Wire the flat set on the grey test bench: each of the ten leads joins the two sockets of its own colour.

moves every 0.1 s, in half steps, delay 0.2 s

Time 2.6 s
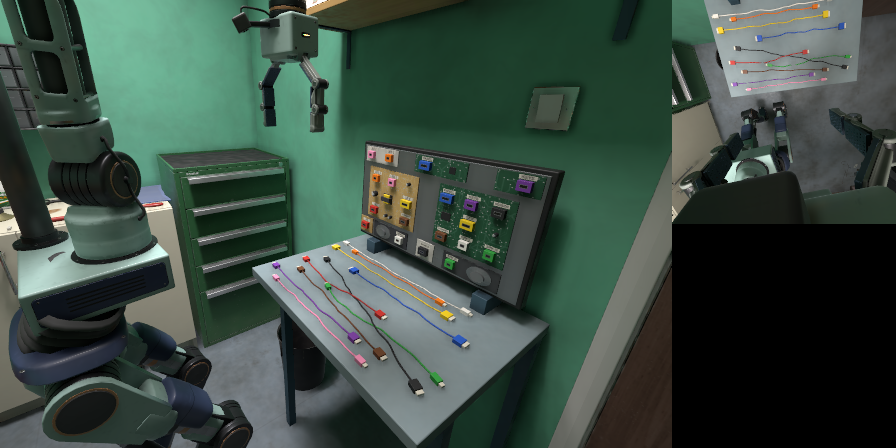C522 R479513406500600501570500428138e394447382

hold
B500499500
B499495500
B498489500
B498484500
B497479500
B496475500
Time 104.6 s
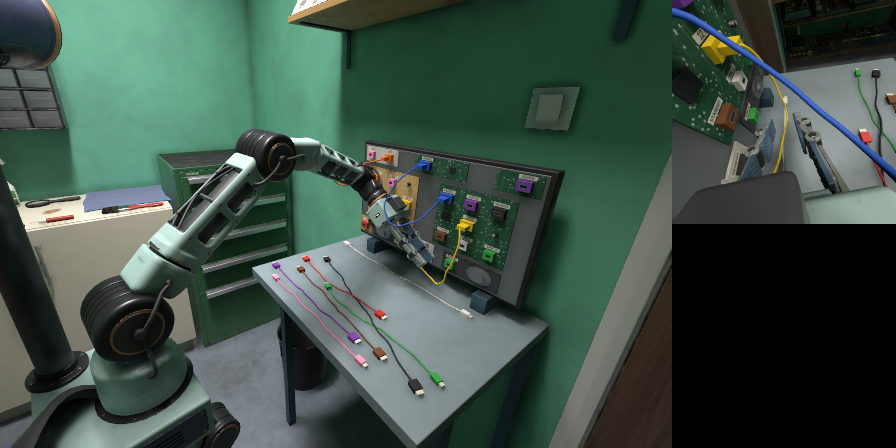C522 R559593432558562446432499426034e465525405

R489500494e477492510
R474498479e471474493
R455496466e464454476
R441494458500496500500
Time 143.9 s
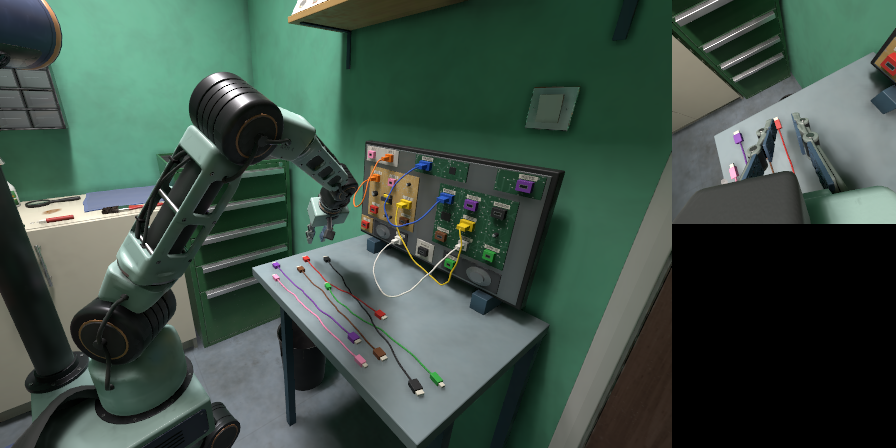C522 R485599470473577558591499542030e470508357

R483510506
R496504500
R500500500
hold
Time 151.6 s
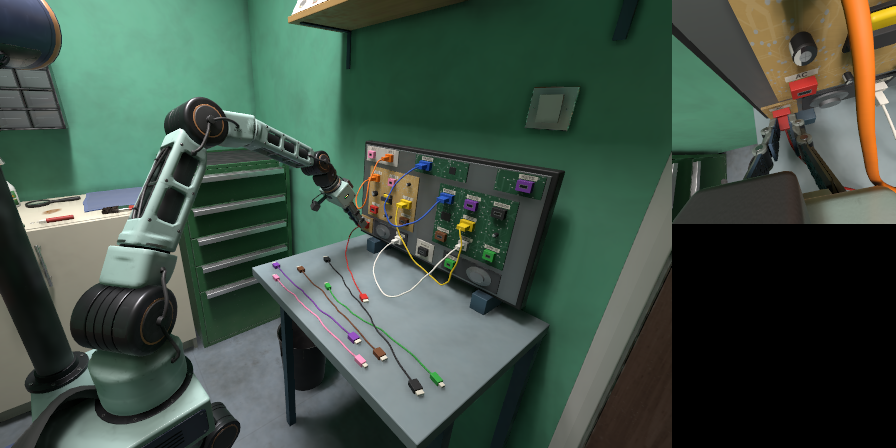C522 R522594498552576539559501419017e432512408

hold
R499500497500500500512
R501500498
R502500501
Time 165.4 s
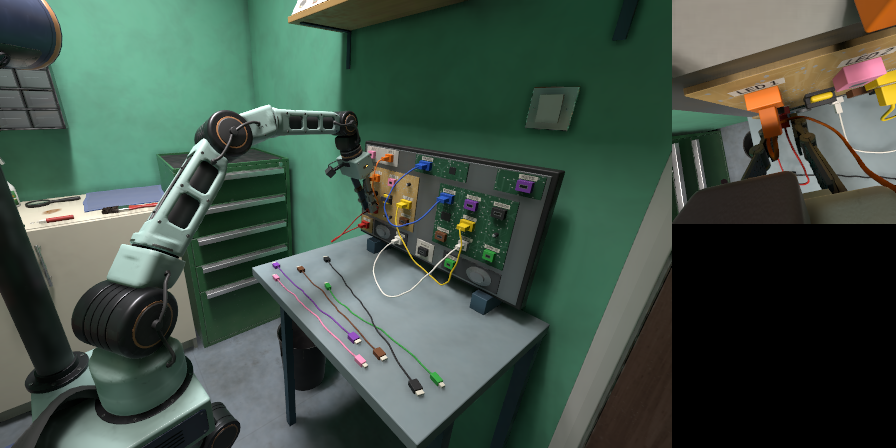C522 R528577491534591523559499419029e444519411

hold
hold
R489472494
R478442485
R470416478
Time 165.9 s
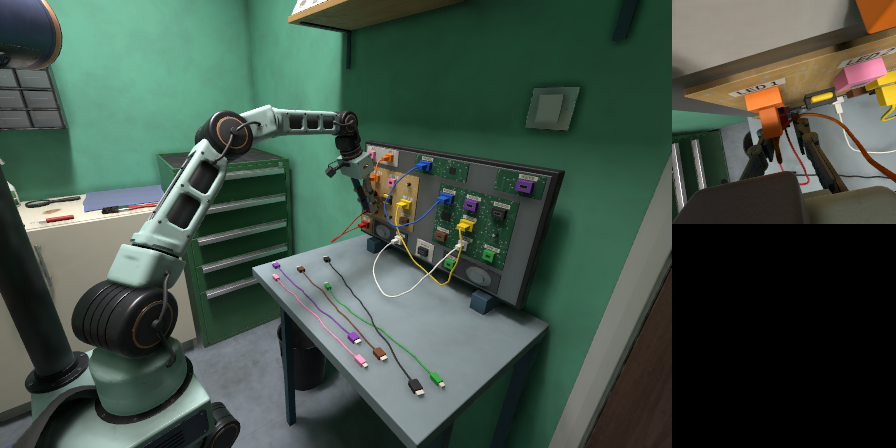C522 R528575490534591523559498419029e443518411

R466410477
R464402476
R461406473499502502500
R451420460500512500500
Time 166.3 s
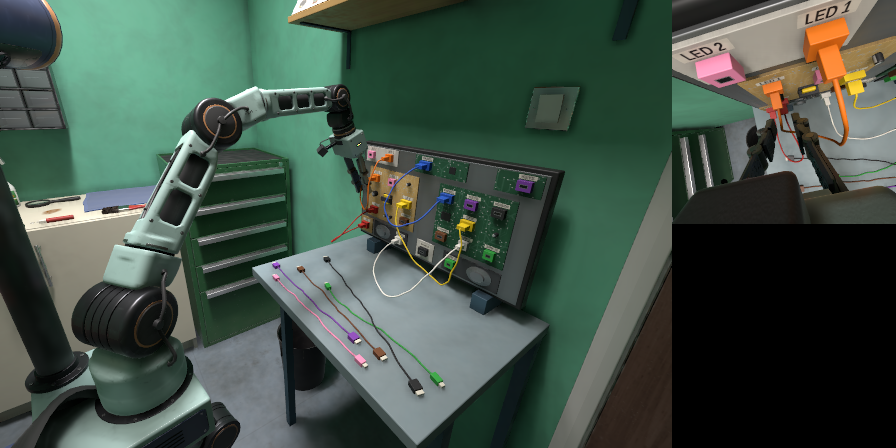C522 R519553484534591524559499419029e439512405

R442438444499522497500
R445466426499528497500
R461494411499532497500
R485516403499536497500
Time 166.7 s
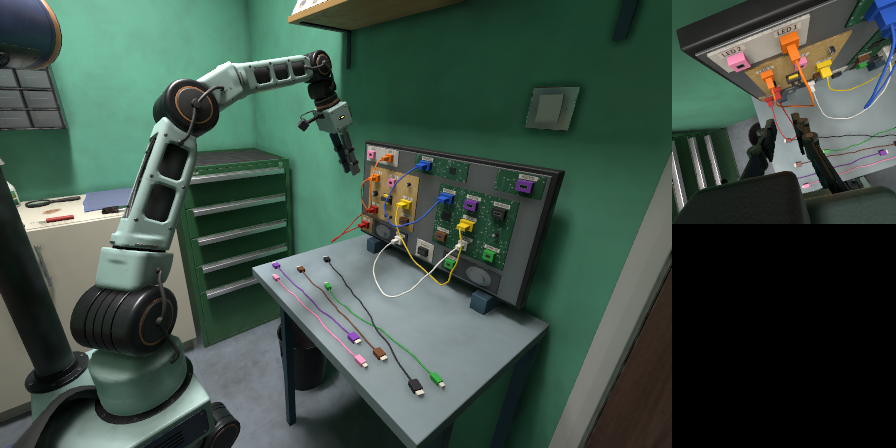C522 R509542473538590519547498412029e429503394

R509530407499536497500
R526540414498538499500
R531542418498538499500
R535542424499538497500e493496489
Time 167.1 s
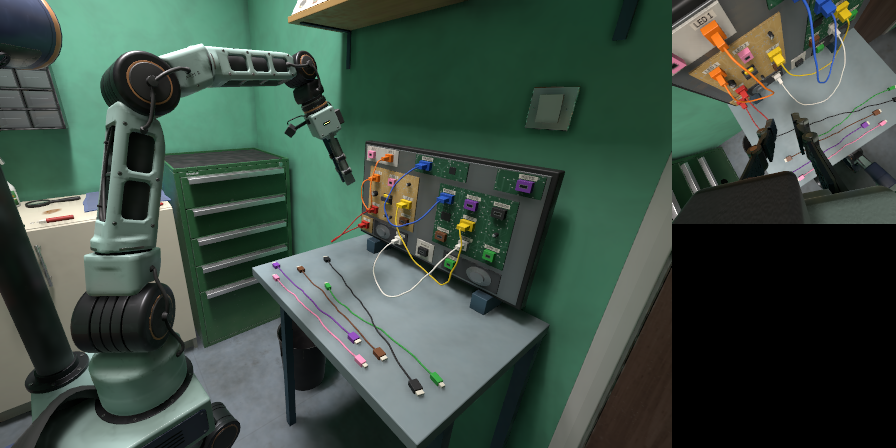C522 R509548453543590508522498402029e423496381

R538540427499536497500
R538538427499536497500
R539538429499538497500
R538538429499538497500
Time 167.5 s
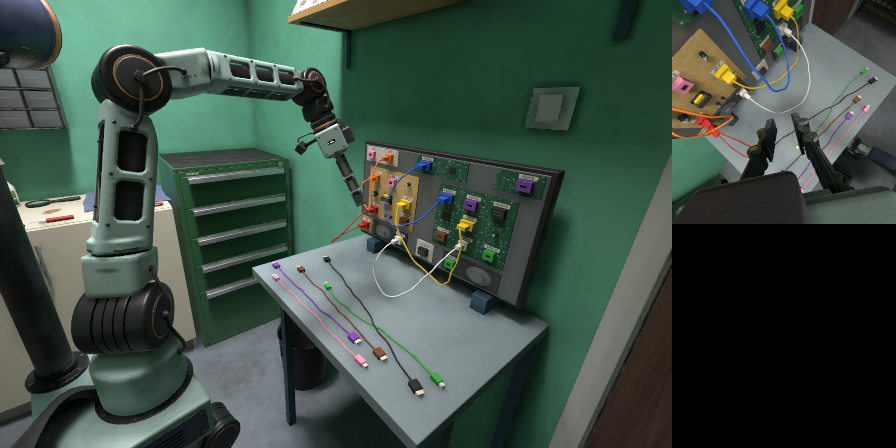C522 R517557436545589495494498400029e423496379

R537538431499536497500
R536538426499538497500
R535536430499536497500
R534538427499538497500
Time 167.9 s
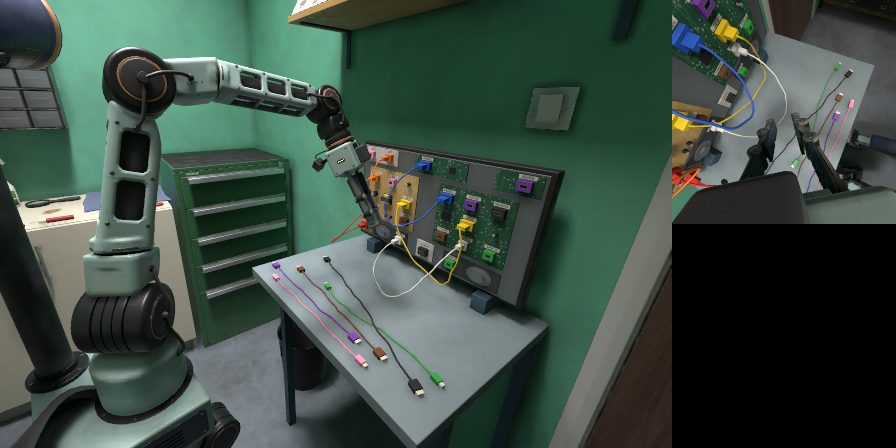C522 R526567419543588480462498407029e424497382

R532538427501538498500
R531538422501538498500
R530538420499536497500
R526538420499536497500e523518534
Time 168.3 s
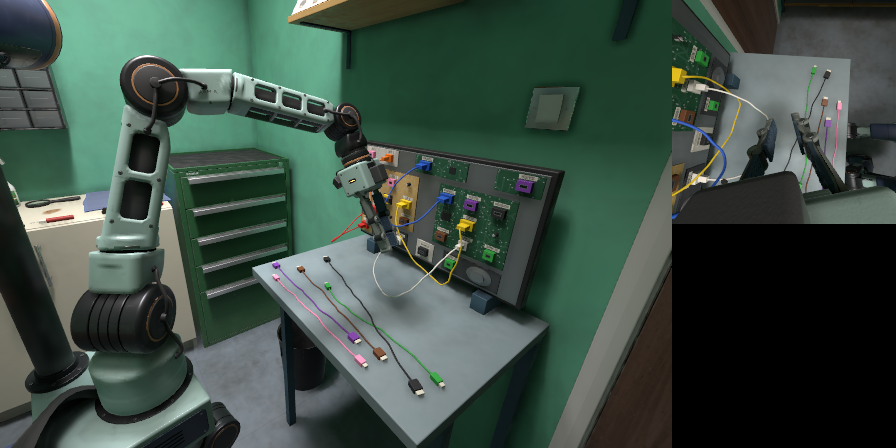C522 R533574404538588470440498420029e428499387

R525540416499538497500
R524542413499538497500
R519546409501536498500
R514548407500534500500
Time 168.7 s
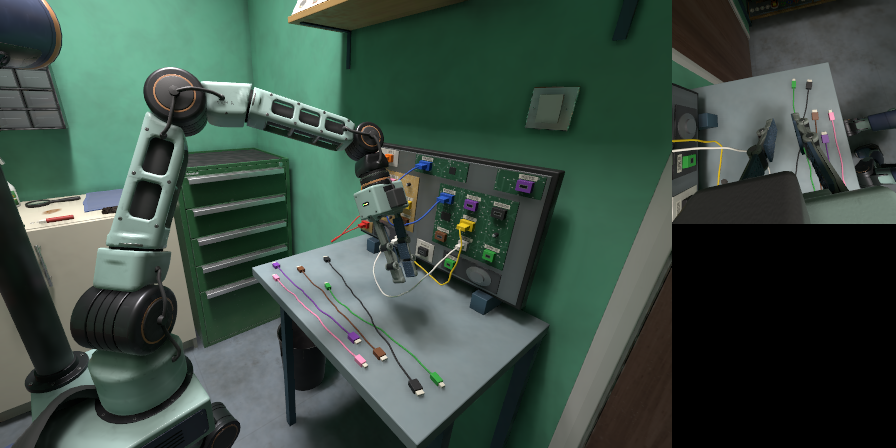C522 R538583386529587460420499440029e434504394

R509548407498532499500
R503552413499530497500
R494552425501526498500
R489544445500516500500
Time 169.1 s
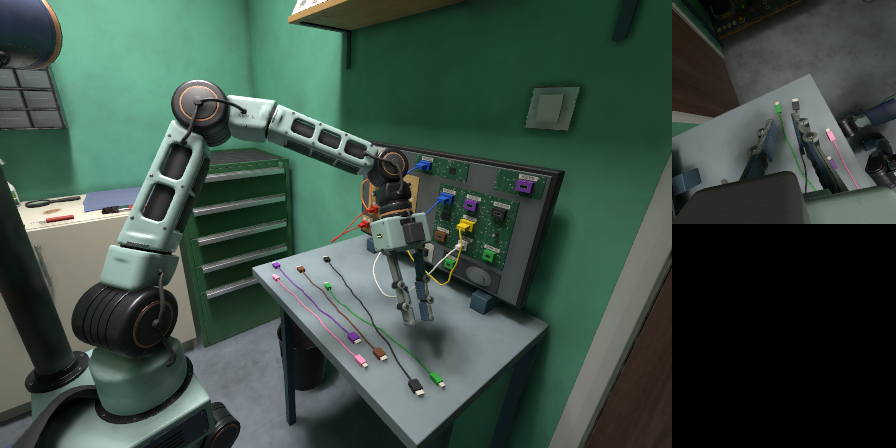C522 R540594366519587454408499461029e443508397

R489534468
R492518486
hold
R500500500
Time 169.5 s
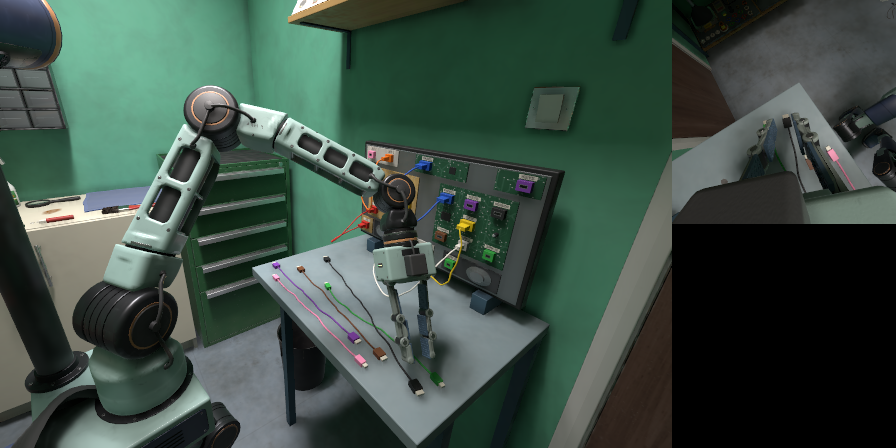C522 R538602357515587453405499468029e446509398

hold
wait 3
R501520498501500498500
R501542496
R501552498499502497500
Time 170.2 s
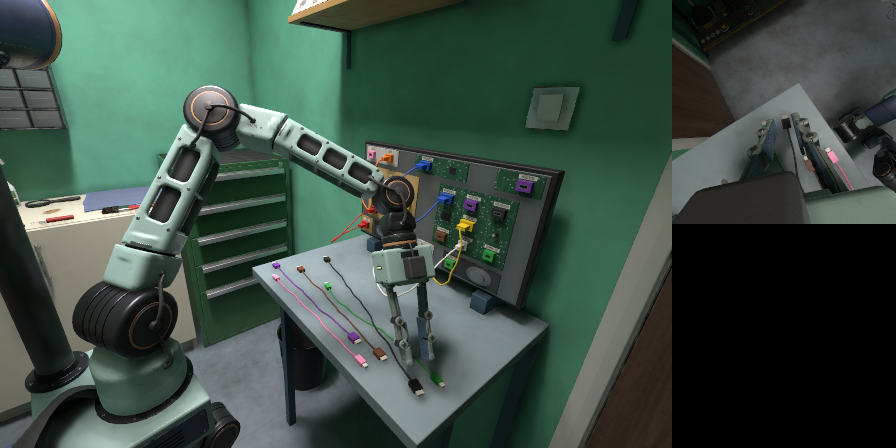C522 R538602357516587453405500468029e446509398

R502548501
R500540500
R501528498
R500514500
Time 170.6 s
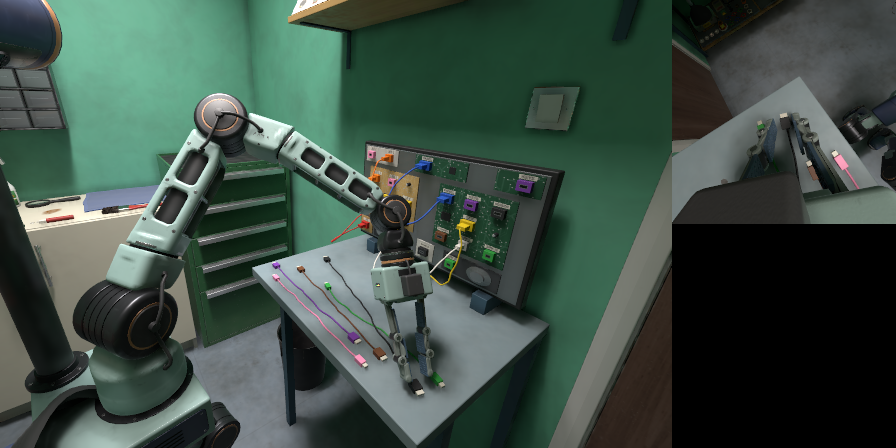C522 R539613357516586452405501469029e450513402

hold
hold
R500500500500500500471
hold
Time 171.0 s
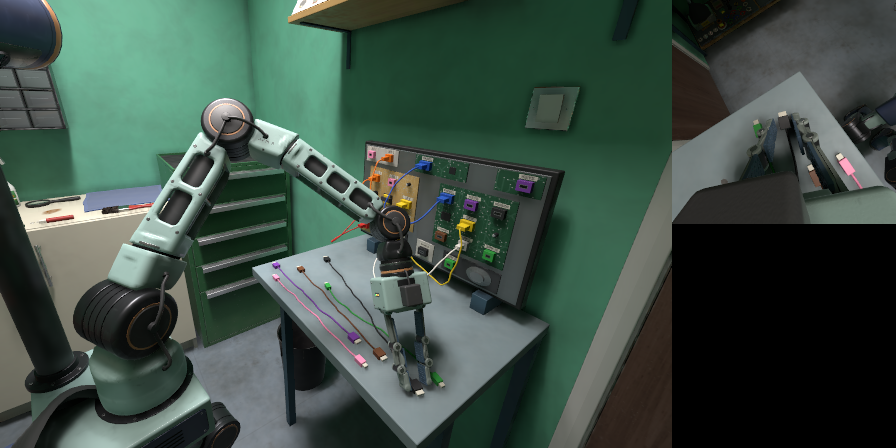C522 R539615357517586453405501469029e450514402

hold
hold
hold
hold
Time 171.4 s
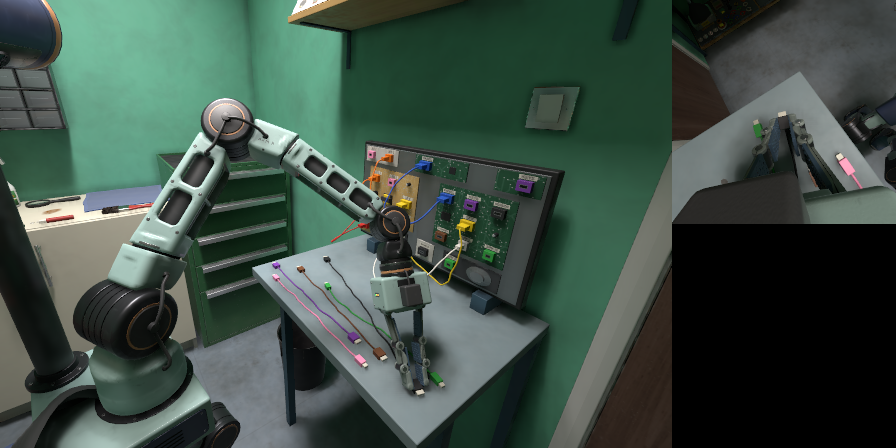C522 R539615357517586452405501469017e450514402

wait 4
R499500502500500500510
R499500502500500500508
hold
hold
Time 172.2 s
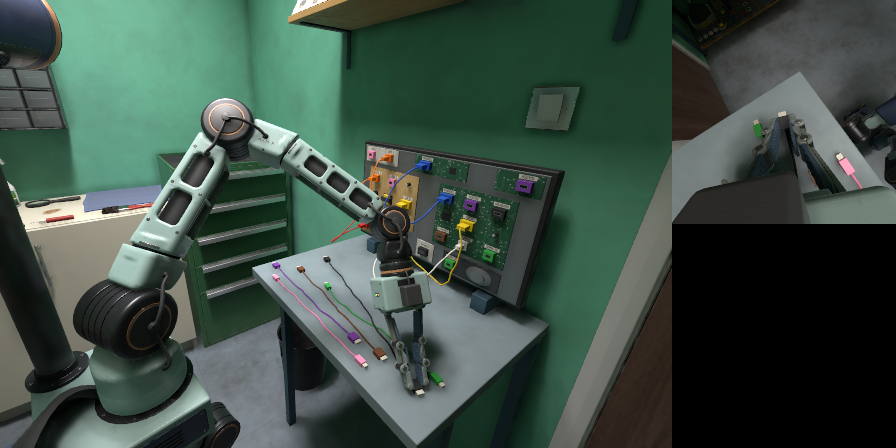C522 R539615357517586453405501469021e450514402

hold
R499498502502502501500
R500496504
hold
R501500503
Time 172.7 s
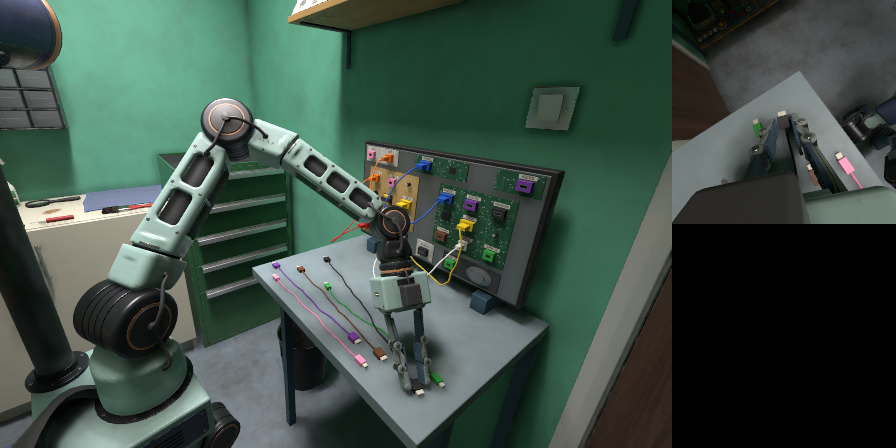C522 R538615357516587453405501470025e450514402

hold
R500500500500502500475
hold
hold
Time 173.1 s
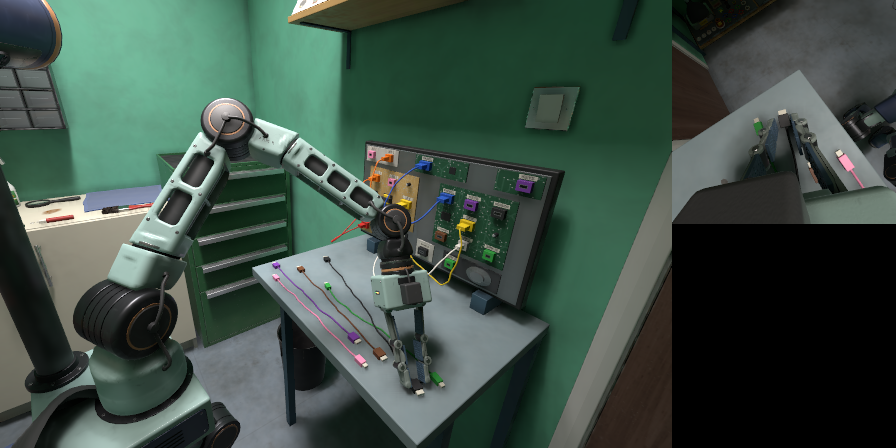C522 R539615358516587453405501470025e451514402

hold
hold
hold
hold
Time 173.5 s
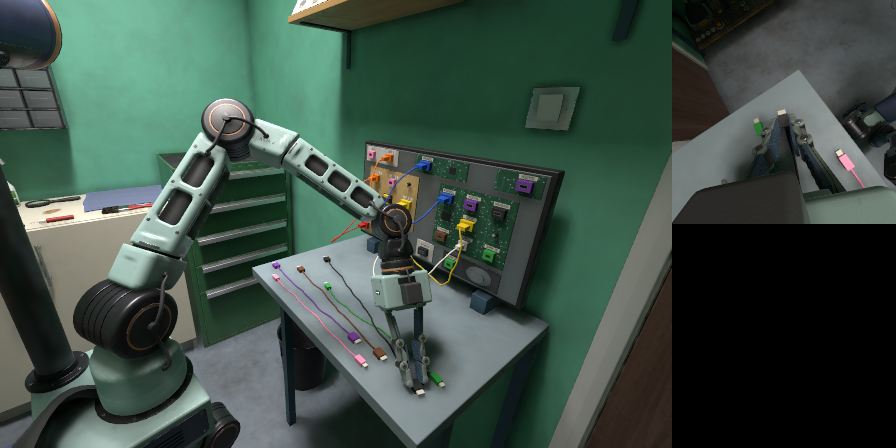C522 R539615358515587453405501470017e451514402

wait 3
R508478512500492500500
R517458523500484500500
R520448531500476500500
R523448534500468500500
R523448536500464500500
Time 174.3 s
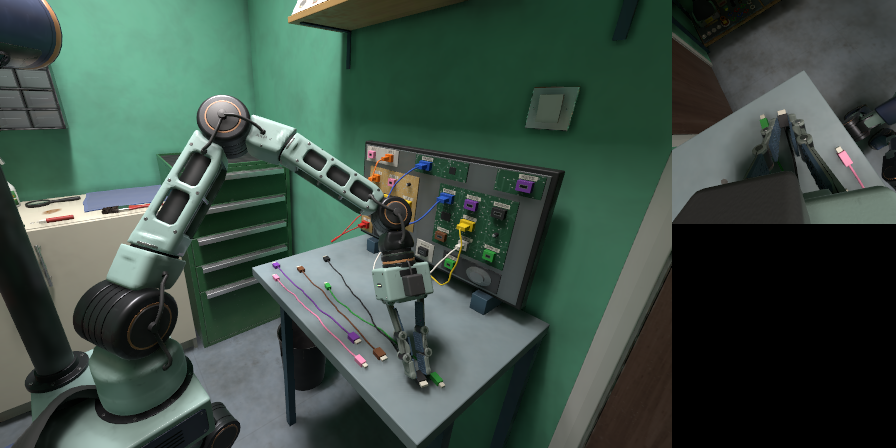C522 R541609361519587454407501463017e447511400

R521452536500462500500
R521456534500462500500
R520458531501464498500
R521460529501464498500
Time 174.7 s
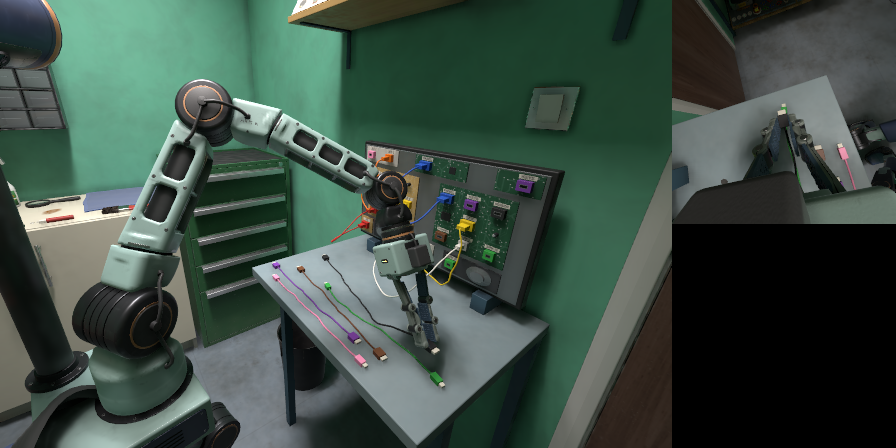C522 R546598369531587461421501439017e442504392

R521462529500462500500
R521464529500462500500
R522464526501464498500
R522464526501464498500
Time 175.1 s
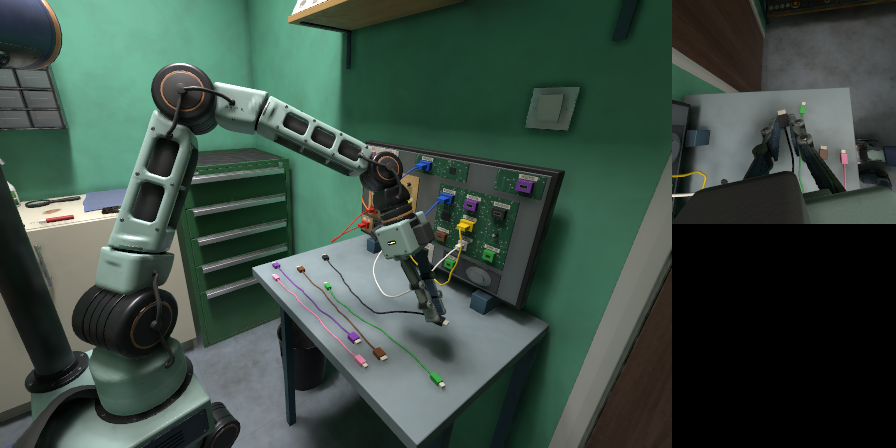C522 R551588376542587473444501417017e439500384

R524464526500464500500
R525466529500462500500
R524468526500462500500
R525466524501464498500
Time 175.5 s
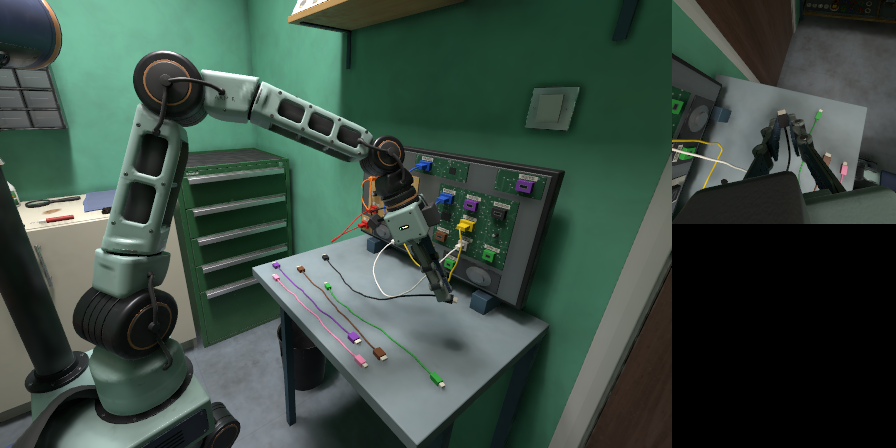C522 R556581382548586485469501405017e439497377

R527466525501464498500
R528466528500462500500
R528466528500462500500
R530466528500462500500
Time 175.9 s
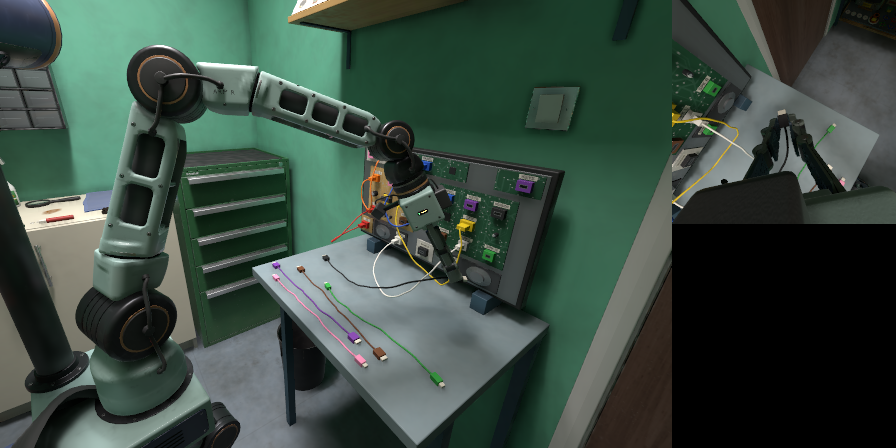C522 R561574387551586497493501400017e441497373

R530464528501462498500
R532464529501462498500
R534464530500462500500
R537462531500462500500
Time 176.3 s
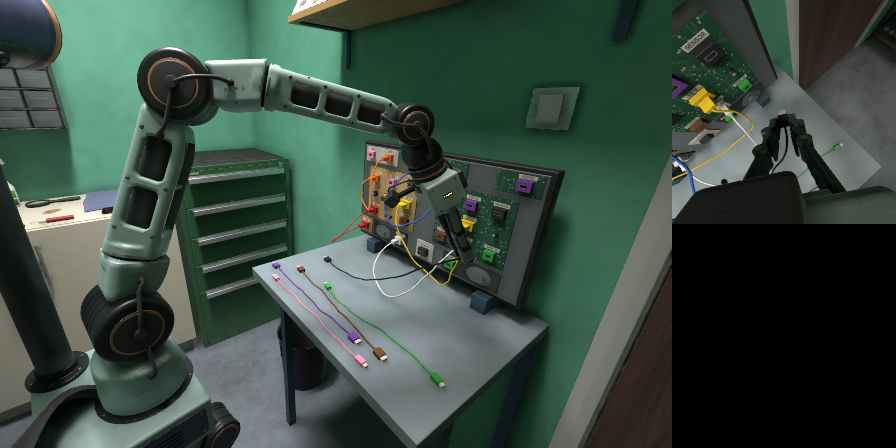C522 R568566393550586511521500402017e447498371

R537462531500464500500
R539458534501464498500
R537462533501468498500
R532468529501478498500
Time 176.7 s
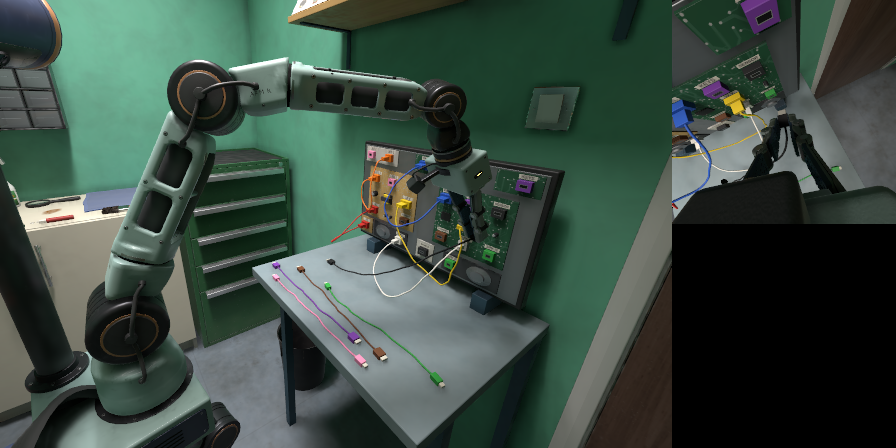C522 R575557400544586524548500412017e459503372

R526476523500490500500
R514486514500496500500
hold
R501500498503500499500
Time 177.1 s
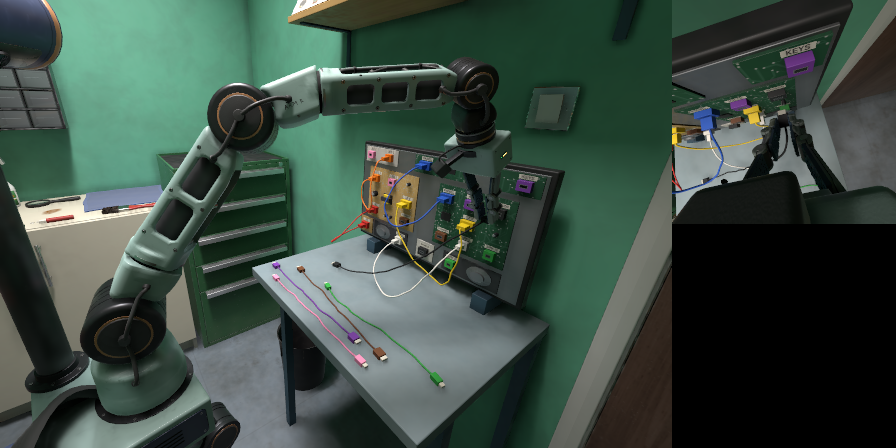C522 R582551406541586530560500420017e469509372

hold
hold
hold
hold
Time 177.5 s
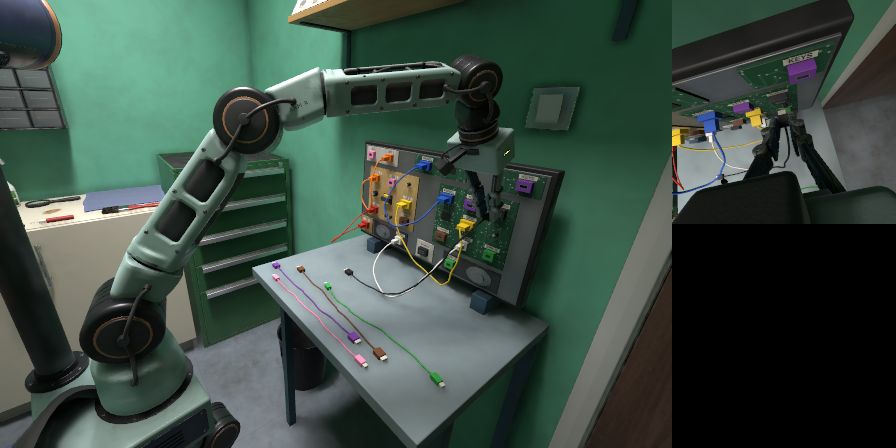C522 R582551406541586531560500420017e468509372

hold
hold
hold
R507500505
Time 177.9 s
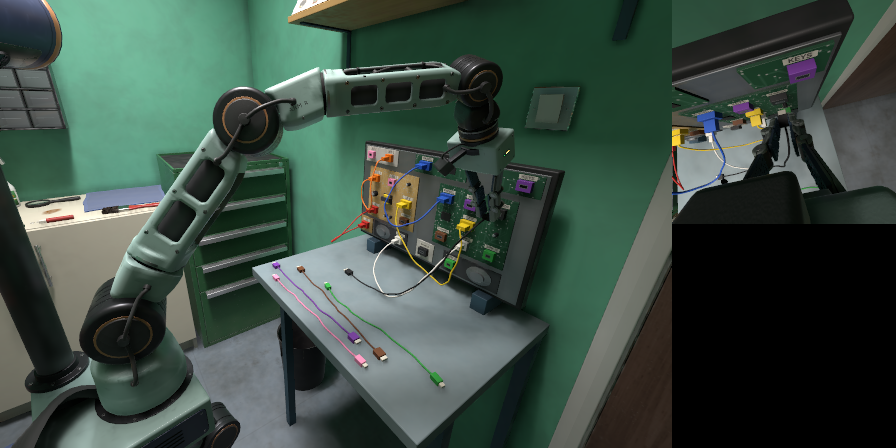C522 R582551406541586531560500420017e468509372

R512500507503500499500
R514502508503498499500
R514500508
R515502510
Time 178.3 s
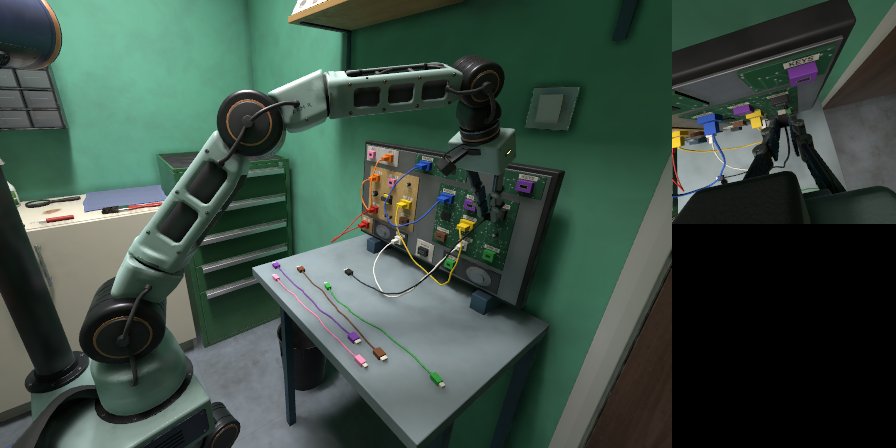C522 R584551407541585532560501420017e471510372

R514500509
R510498508
hold
R510500508
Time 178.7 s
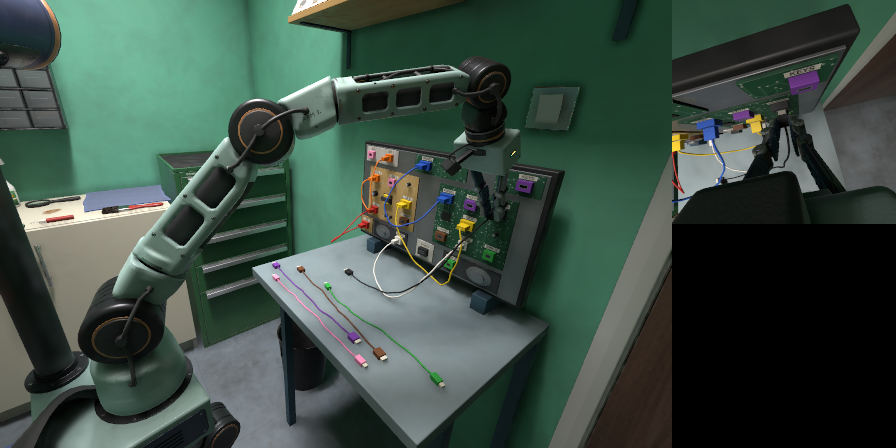C522 R585551408540586532561501421017e474513373

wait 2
R503498503
R498496499
R496496499
hold
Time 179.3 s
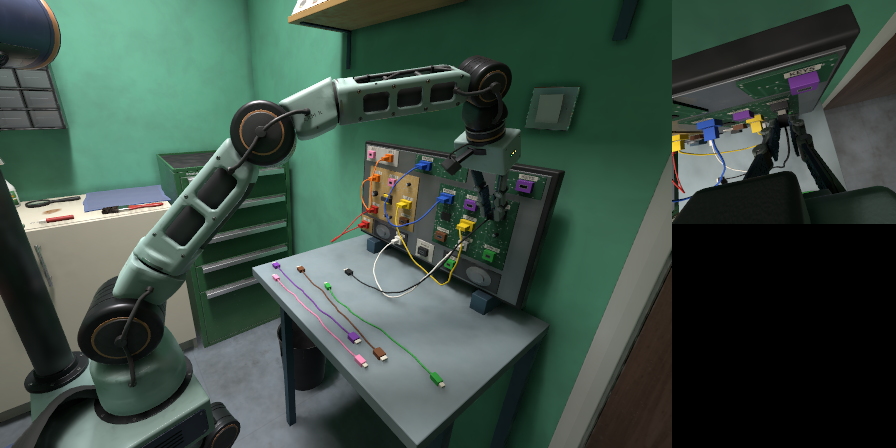C522 R585551408541585532561501421017e472512373

R501498503
R507500505
R512500509
R517500511
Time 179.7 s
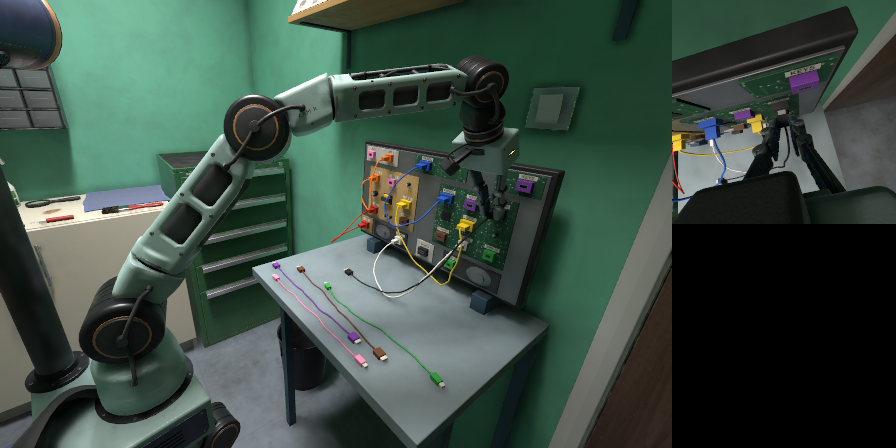C522 R585551408541585532561501421017e473512373

R520500514
R520500514
R517500513
R515502510
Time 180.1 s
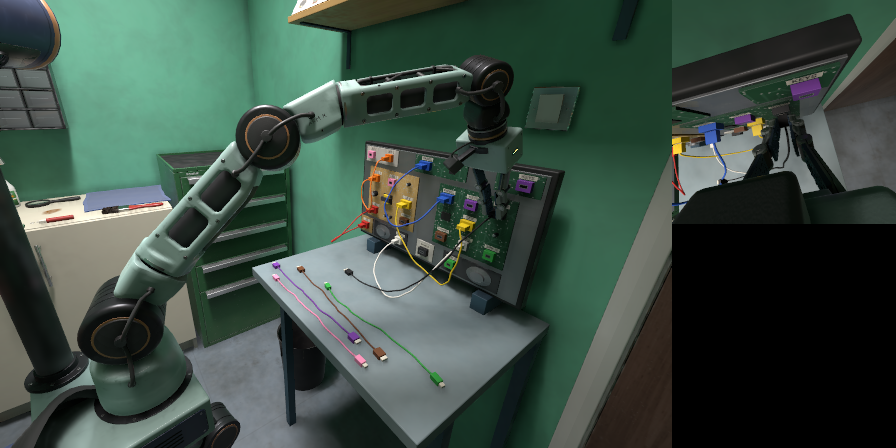C522 R587550409540586531561501421017e477516373

R511502506
R503502503
R498502499
R495500496
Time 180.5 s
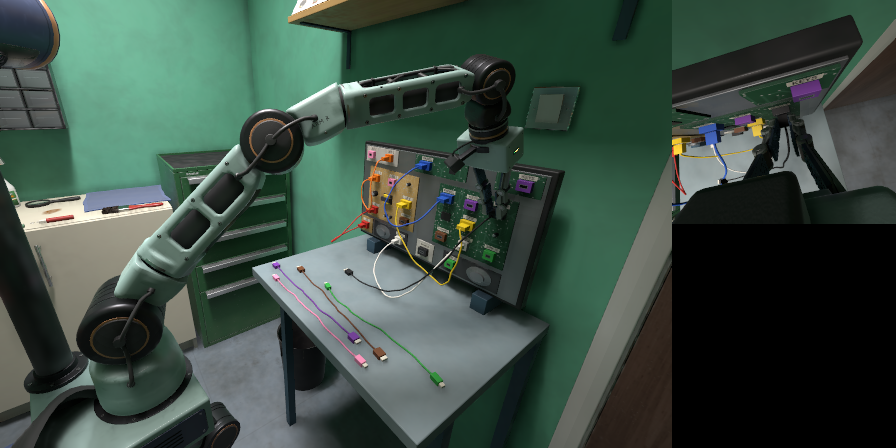C522 R587550409540586532561501420017e476515373

hold
R497500497500500500500
hold
hold
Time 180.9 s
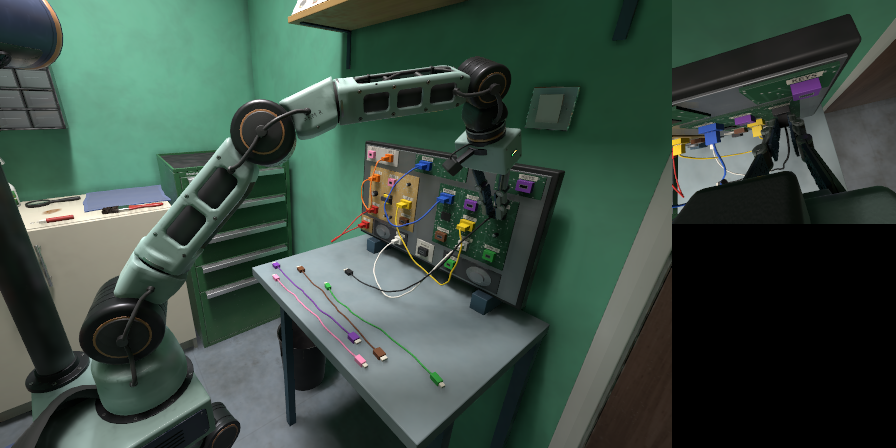C522 R587551409542585533561501420017e473513373

R498500499499500502512
R500500500
R502500501498500499500
hold
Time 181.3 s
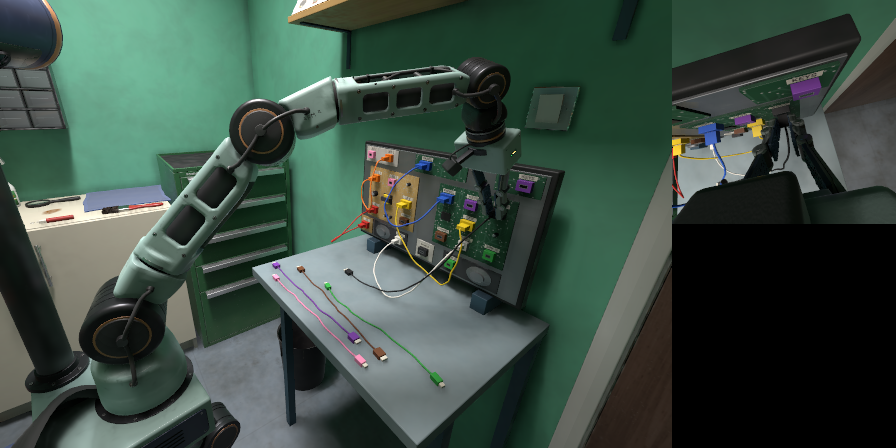C522 R587551409542585532560501420024e474513373

hold
hold
hold
hold
R483480489
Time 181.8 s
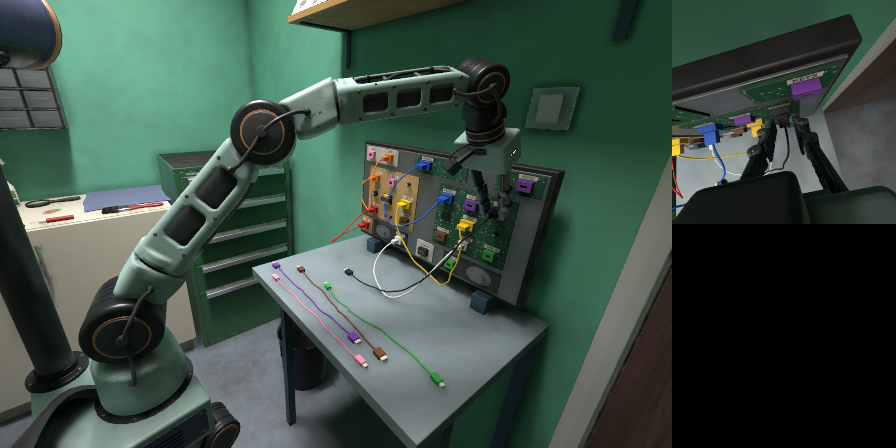C522 R587551409542585532560500420029e474513373

R460464483500498500500
R427474494503490499500
R407502514503480499504
R397520523503470499500
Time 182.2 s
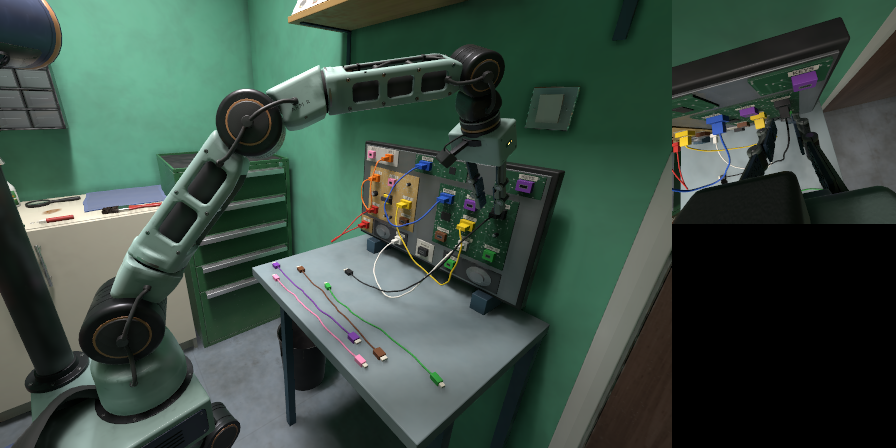C522 R578546407541584534563500422029e465506371

R402532523502464501500
R412542523504464501500
R419548523504462501500
R426550521504462501500
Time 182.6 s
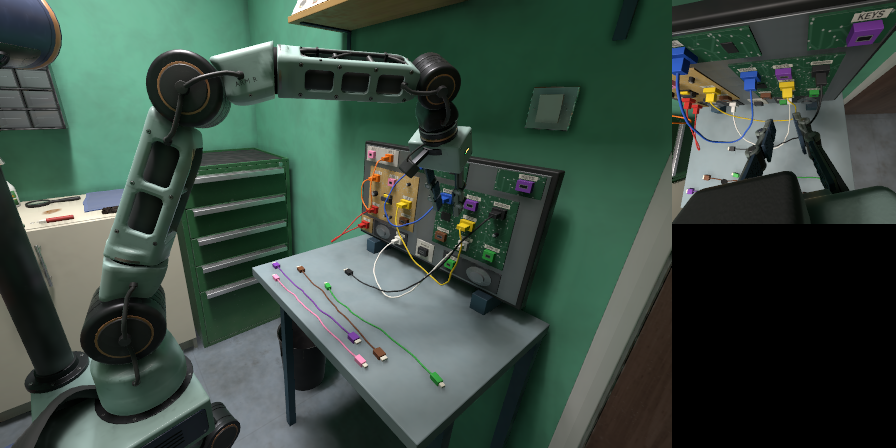C522 R557553412533583545580501440033e448497364

R431552523504462501500
R436554527503462499500
R441556527503462499500
R442558529504462501500
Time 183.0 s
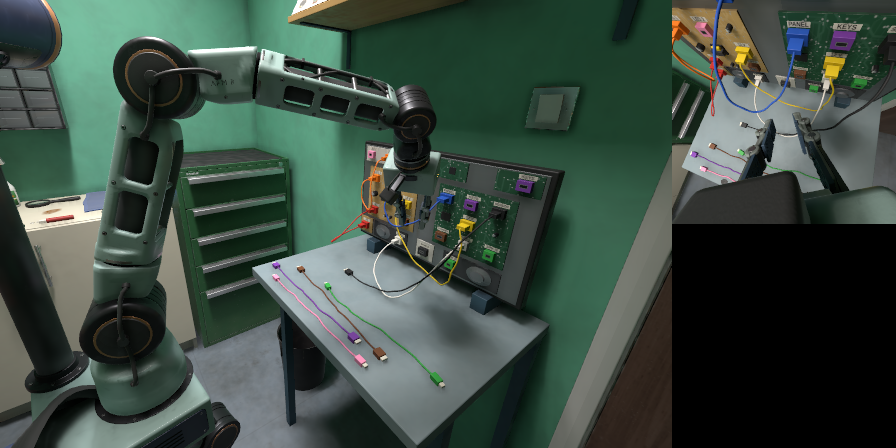C522 R542564417519581555594501465033e444495361

R448560532504464501500
R450562537504462500500e519510518
R453560540504462500500
R453564546503464499500
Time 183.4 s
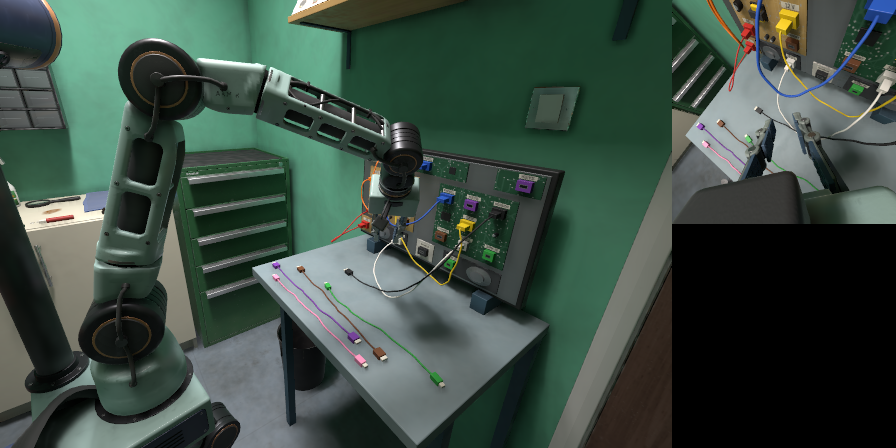C522 R530577425503580560600501493033e446496363

R456566550503464499500
R458568559504462500500
R463570565504464500500
R468566567503468499500
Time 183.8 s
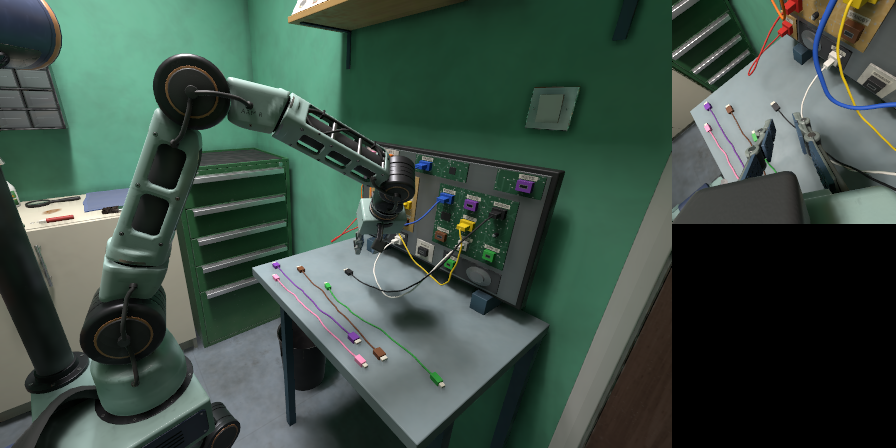C522 R520592436486578561598501521033e454500368

R475560566503474499500
R485546552503484499500
R490532537
R497516518500498500500
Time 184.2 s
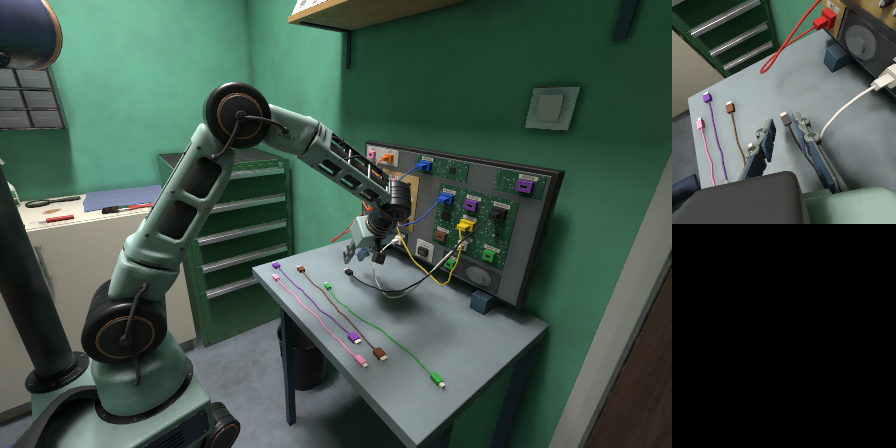C522 R515605450475577558592500540033e464507376

R500506506
hold
hold
hold
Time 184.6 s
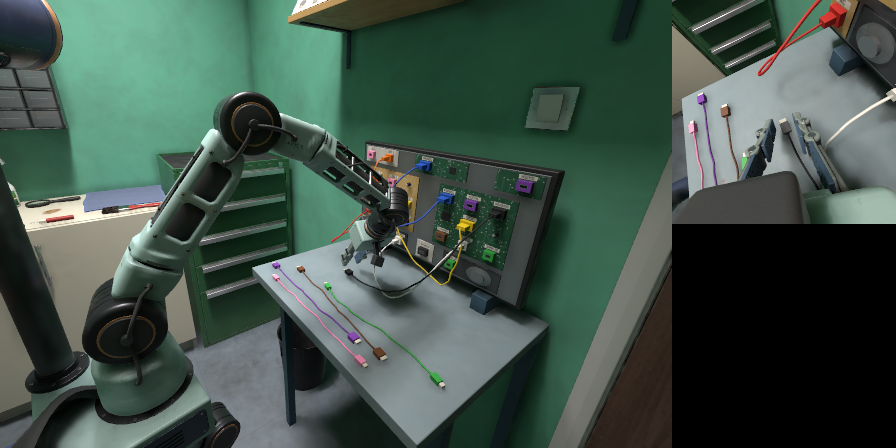C522 R514607452474577558591500541033e465509378

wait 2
R500506500
R498512499500502500500
R498520499
R498524499502502501500
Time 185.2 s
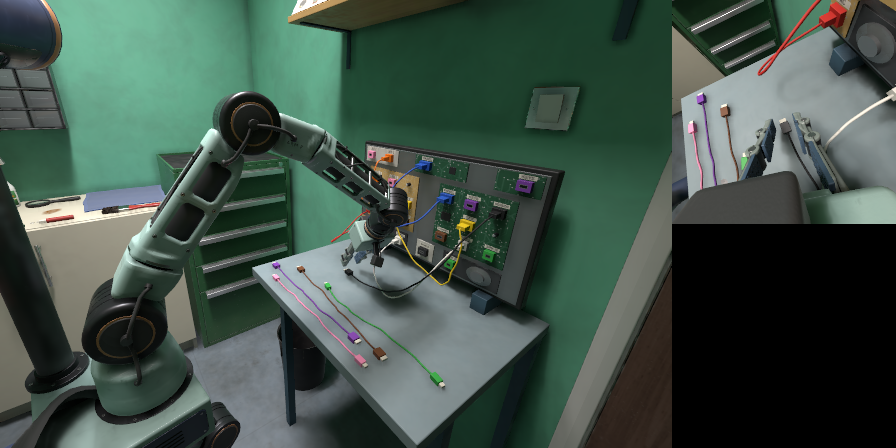C522 R514608452475577558592500540033e465509378

R500526500
R501524498500502500500
R500520500
R500514500
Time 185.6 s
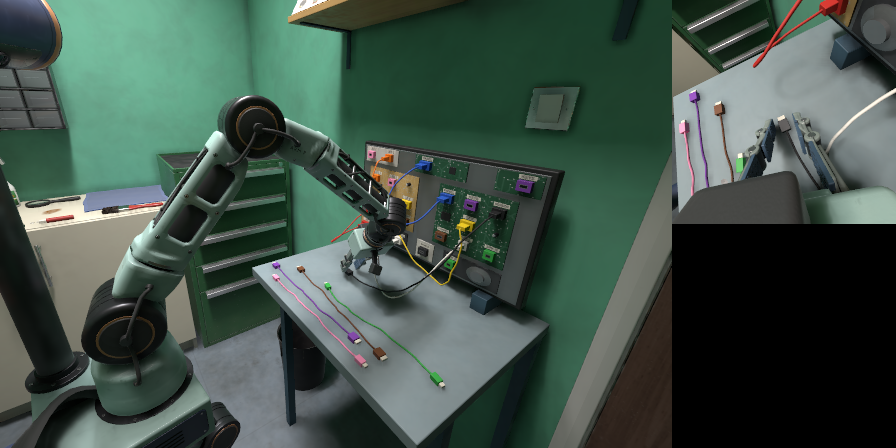C522 R514613452475577559592500539033e467510378

R500508500
hold
hold
R500500500500500500467
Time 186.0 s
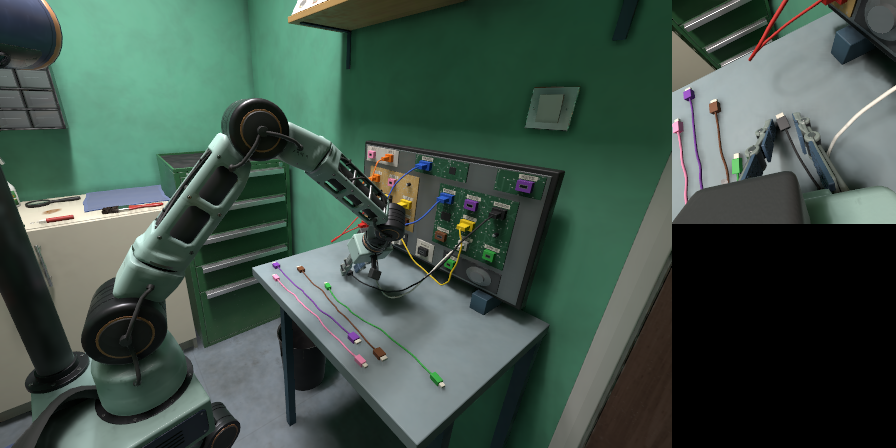C522 R514615452475577559592500539033e468511379

hold
hold
hold
hold
hold
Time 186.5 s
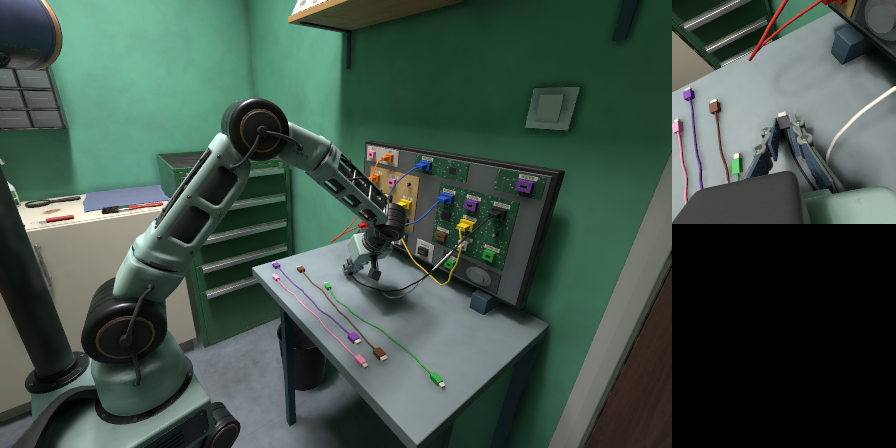C522 R514615452475577559592500539017e468511379

hold
hold
hold
hold
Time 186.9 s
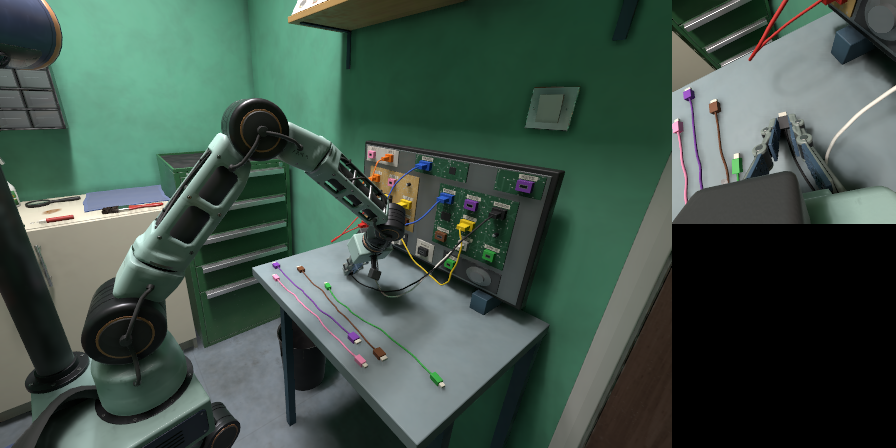C522 R514615452475577559592500539017e468511379

hold
hold
R500496500
R500480494500502500500
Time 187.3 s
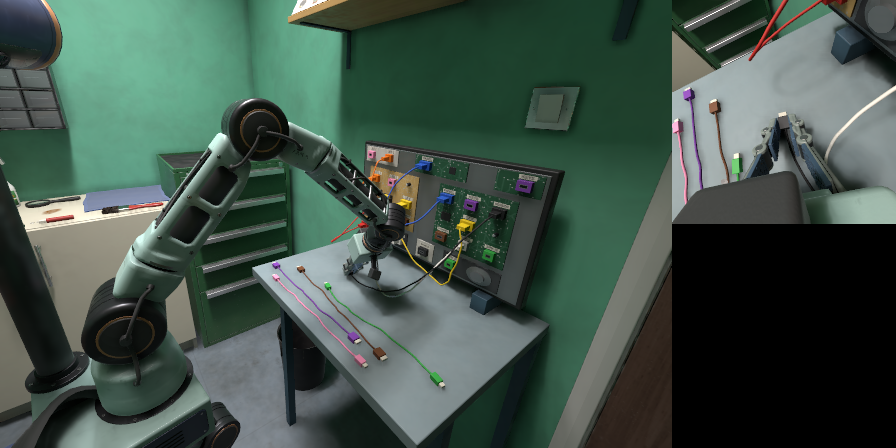C522 R514615452475577559592500539017e468511379

R500460487500504500500
R504448478498514499500
R506448472496524499500
R506456472496530500500
